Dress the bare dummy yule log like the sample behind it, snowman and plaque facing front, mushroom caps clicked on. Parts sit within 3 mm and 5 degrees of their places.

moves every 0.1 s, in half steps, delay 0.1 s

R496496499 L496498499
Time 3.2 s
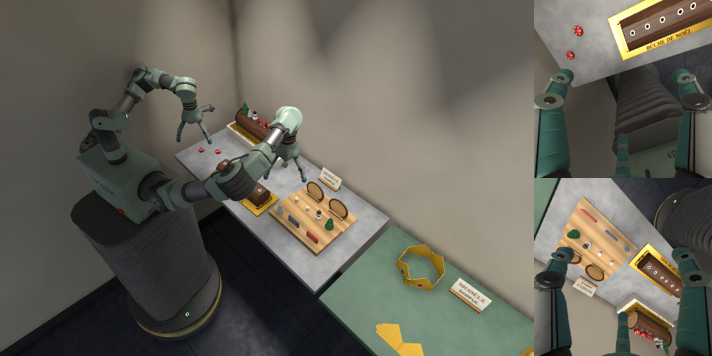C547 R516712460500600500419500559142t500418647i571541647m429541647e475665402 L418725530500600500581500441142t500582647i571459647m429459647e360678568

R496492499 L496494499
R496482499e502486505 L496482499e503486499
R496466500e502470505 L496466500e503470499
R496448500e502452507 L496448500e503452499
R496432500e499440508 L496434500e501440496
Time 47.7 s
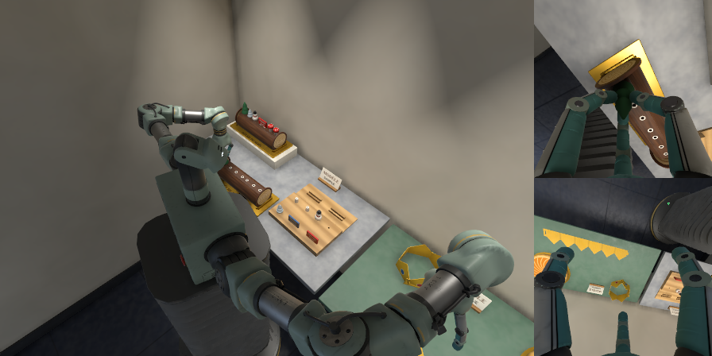C547 R589680317500600500455500589142t500418647i571541647m429541647e528634284 L444763534499600500571500570022t500520646i516491646m484491646e378689514

L501436496m497498500
L508430490t500503500i504498500m496498500
L529438468t500503500i503498500m497498500
L558452443500498500500
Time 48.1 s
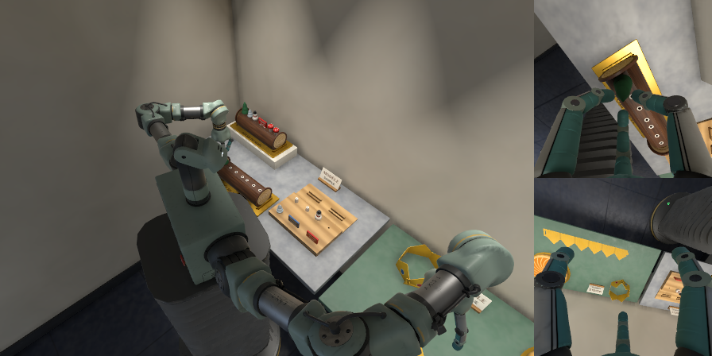C547 R589680317500600500455500589142t500418647i571541647m429541647e528634284 L445753533500600500571500570031t500524646i520489646m480488646e378688513

L587470415500496500500
L605482396498494499500i501499500m499499500
L615492385498494499500
L619500382498494499500
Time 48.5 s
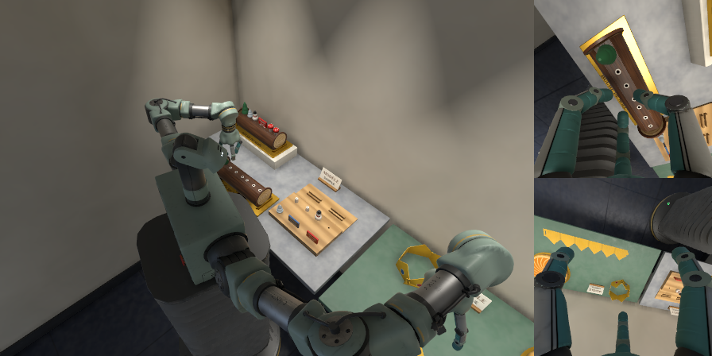C547 R589680317500600500455500589142t500418647i571541647m429541647e528634284 L459749520500600500570500572035t500525646i522487646m478487646e386687519

L619506380500494500500
Re501502503 L619512380498492499500e677486545
L619516380499492497500
L618522380498492499500
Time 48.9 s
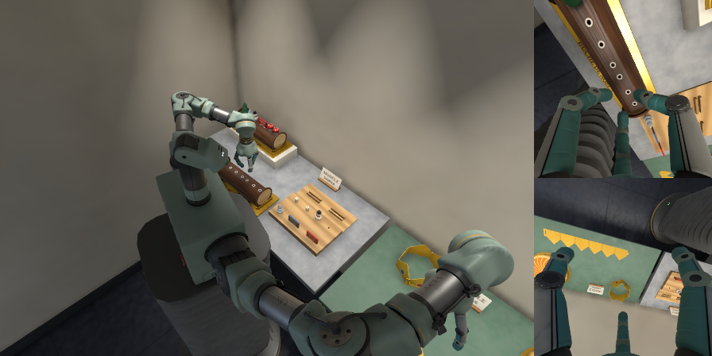C547 R589680317500600500455500589142t500418647i571541647m429541647e528634284 L478750501499600500567500574036t500525646i522487646m478487646e411685528

L617528381498492499500
L616536383499492497500
L612548388
L603560395499494497500
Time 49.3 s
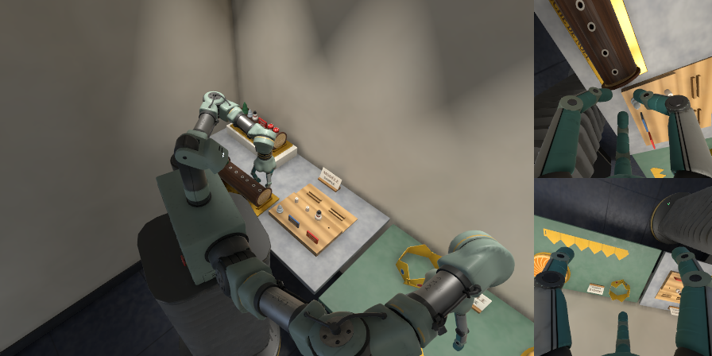C547 R590680317500600500455500589142t500418647i571541647m429541647e528634284 L498755483499600500564500577036t500525646i522487646m478487646e442686529

L580568417
L555570444
L528556470
L509540486501498498500
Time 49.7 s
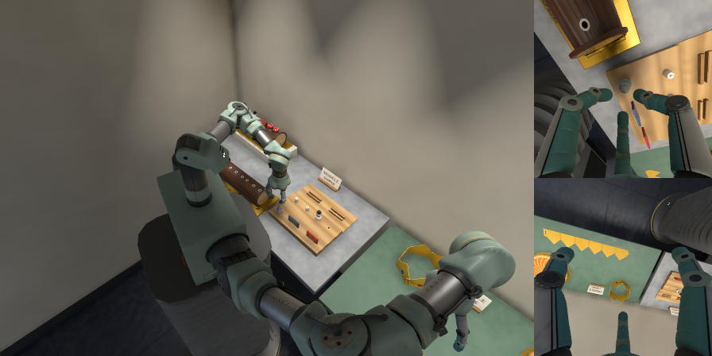C547 R590680317500600500455500589142t500418647i571541647m429541647e528634284 L511766470500600500562500578036t500525646i522487646m478487646e465694523

L501522498
L497512501
hold
L498502499
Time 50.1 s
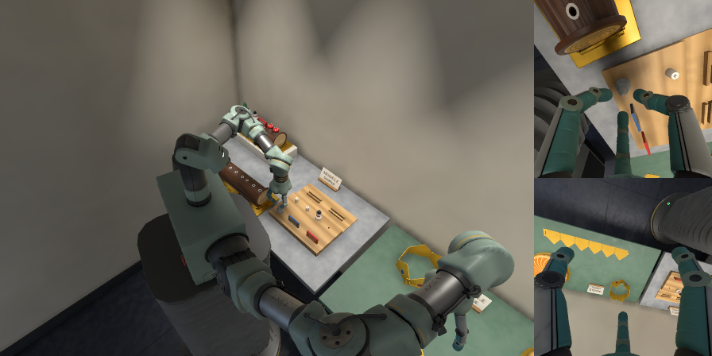C547 R589680317500600500455500589142t500418647i571541647m429541647e528634284 L512770469500600500562500579036t500525646i522487646m478487646e467698522

hold
hold
hold
hold
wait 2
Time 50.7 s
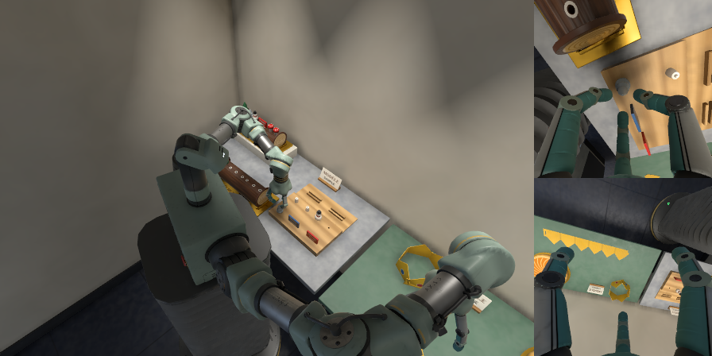C547 R590680317500600500455500589142t500418647i571541647m429541647e528634284 L512771469500600500562500578036t500525646i522487646m478487646e467698521

L497498503
hold
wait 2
L496520500
L496542500499500502500e504522495
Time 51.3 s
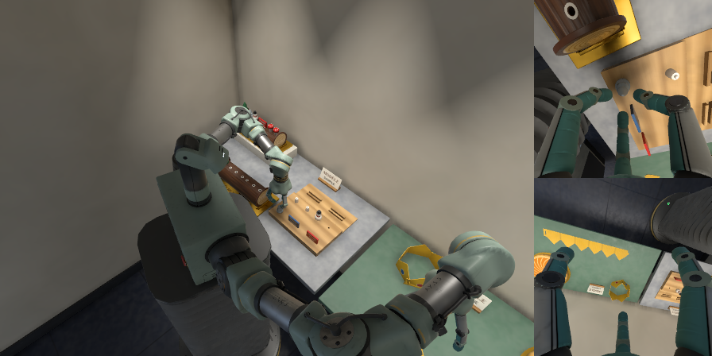C547 R590680317500600500455500589142t500418647i571541647m429541647e528634284 L512771469500600500562500578036t500525646i522487646m478487646e467698522

L496562500e505534491
L497566501t500497500i497502500m503502500e503536493
L497556501i496502500m504502500
L496542500t500496500i496502500m504502500
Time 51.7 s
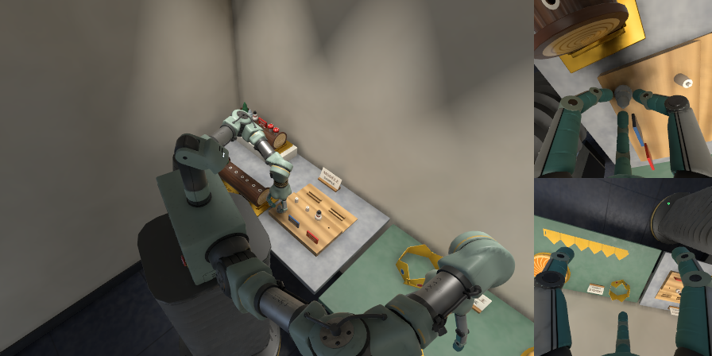C547 R590680317500600500455500589142t500418647i571541647m429541647e528634284 L512780469499600500562501578033t500524646i521488646m479488646e467702521

Lt500496500i496502500m504502500
L496510500i496502500m504502500
Lt500496500i496503500m504502500
Lt500502500i498501500m499500500
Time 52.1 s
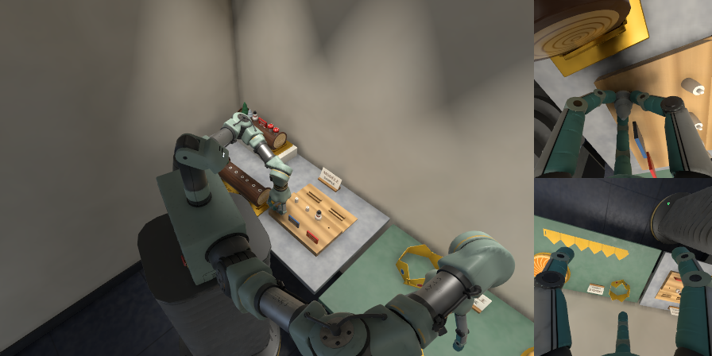C547 R590680317500600500455500589142t500418647i571541647m429541647e528634284 L512784469500600500562500578024t500520646i517490647m483490647e467706520

L497500501t500498499i496502498m504503498
Lt500495498i493504497m507505497
Li494504497m507504497
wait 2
L497484501
L497466501
L497438503m506504497
